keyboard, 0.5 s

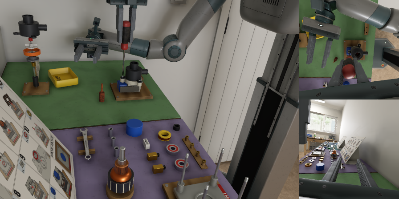R -186 330 851, 5 0 -100, -100 0 -5, 50. L -61 268 917, 0 100 0, 89 0 45, 29. Base. Camera 484, 5 48 88, 100 -10 0

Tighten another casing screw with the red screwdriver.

L> d1 w2 q61 x29
